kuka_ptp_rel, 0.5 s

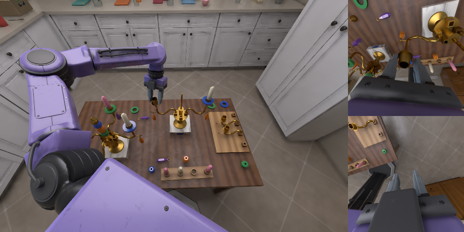R joints 101 60 101 87 -28 -145 63, 522 -359 407, 0 0 -100, 39 -92 0, 35. L joints 119 59 53 96 -30 -111 -106, 463 329 258, -29 -4 -96, 14 -99 0, 41. Torso joints 759. Base. Head 29 54. Camera 114 35 745, 51 28 -81, 48 -88 0

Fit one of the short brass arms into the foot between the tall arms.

R: PTP_REL {A1 0.00, A2 0.09, A3 0.01, A4 0.10, A5 0.01, A6 0.02, A7 0.00}
L: PTP_REL {A1 2.72, A2 0.00, A3 -0.22, A4 0.06, A5 2.91, A6 -2.81, A7 1.52}
